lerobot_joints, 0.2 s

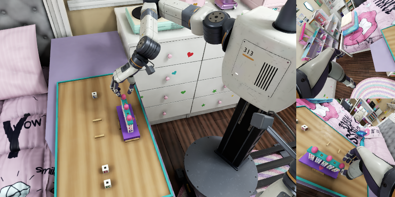R joints 70 88 -80 138 44 -75 82, 426 -366 891, 3 0 -100, 91 -42 3, 28, tips 15 25 124, 21 68 126, 4 69 126, -13 64 121, -28 68 110. L joints 85 50 -54 105 65 -98 45, 575 244 1093, 0 0 -100, -100 0 0, 96, tips 15 12 123, 21 -106 124, 4 -106 125, -13 -107 122, -28 -104 102. Torso joints 627. Base. Camera 779 212 1546, -45 -53 -72, -77 64 1
{"right_j1.pos": 69.9, "right_j2.pos": 88.4, "right_j3.pos": -79.9, "right_j4.pos": 137.7, "right_j5.pos": 43.9, "right_j6.pos": -75.0, "right_j7.pos": 81.9, "right_grip.pos": 29, "right_thumb_x.pos": 15.0, "right_thumb_y.pos": 25.3, "right_thumb_z.pos": 124.1, "right_index_x.pos": 21.3, "right_index_y.pos": 67.9, "right_index_z.pos": 125.5, "right_middle_x.pos": 3.7, "right_middle_y.pos": 68.7, "right_middle_z.pos": 125.6, "right_ring_x.pos": -12.9, "right_ring_y.pos": 64.3, "right_ring_z.pos": 121.4, "right_little_x.pos": -27.9, "right_little_y.pos": 68.3, "right_little_z.pos": 109.7, "left_j1.pos": 84.8, "left_j2.pos": 49.5, "left_j3.pos": -54.1, "left_j4.pos": 105.1, "left_j5.pos": 65.3, "left_j6.pos": -97.7, "left_j7.pos": 45.5, "left_grip.pos": 100, "left_thumb_x.pos": 15.1, "left_thumb_y.pos": 12.0, "left_thumb_z.pos": 123.1, "left_index_x.pos": 21.1, "left_index_y.pos": -105.7, "left_index_z.pos": 124.2, "left_middle_x.pos": 4.0, "left_middle_y.pos": -106.2, "left_middle_z.pos": 125.3, "left_ring_x.pos": -12.5, "left_ring_y.pos": -106.9, "left_ring_z.pos": 121.5, "left_little_x.pos": -28.1, "left_little_y.pos": -104.4, "left_little_z.pos": 102.2, "t1.pos": 627.3, "forward.pos": 0.0, "left.pos": 0.0, "turn_left.pos": 0.0}

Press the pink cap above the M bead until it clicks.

{"right_j1.pos": 70.2, "right_j2.pos": 90.2, "right_j3.pos": -79.2, "right_j4.pos": 139.3, "right_j5.pos": 46.4, "right_j6.pos": -75.8, "right_j7.pos": 81.0, "right_grip.pos": 31, "right_thumb_x.pos": 15.3, "right_thumb_y.pos": 24.6, "right_thumb_z.pos": 124.9, "right_index_x.pos": 21.4, "right_index_y.pos": 68.5, "right_index_z.pos": 125.5, "right_middle_x.pos": 3.7, "right_middle_y.pos": 69.9, "right_middle_z.pos": 125.6, "right_ring_x.pos": -12.9, "right_ring_y.pos": 69.7, "right_ring_z.pos": 121.4, "right_little_x.pos": -27.8, "right_little_y.pos": 70.5, "right_little_z.pos": 109.6, "left_j1.pos": 84.9, "left_j2.pos": 49.5, "left_j3.pos": -54.1, "left_j4.pos": 105.1, "left_j5.pos": 65.3, "left_j6.pos": -97.8, "left_j7.pos": 45.5, "left_grip.pos": 100, "left_thumb_x.pos": 15.1, "left_thumb_y.pos": 12.0, "left_thumb_z.pos": 123.1, "left_index_x.pos": 21.1, "left_index_y.pos": -105.7, "left_index_z.pos": 124.2, "left_middle_x.pos": 4.0, "left_middle_y.pos": -106.2, "left_middle_z.pos": 125.3, "left_ring_x.pos": -12.5, "left_ring_y.pos": -106.9, "left_ring_z.pos": 121.5, "left_little_x.pos": -28.1, "left_little_y.pos": -104.4, "left_little_z.pos": 102.2, "t1.pos": 627.3, "forward.pos": 0.0, "left.pos": 0.0, "turn_left.pos": 0.0}
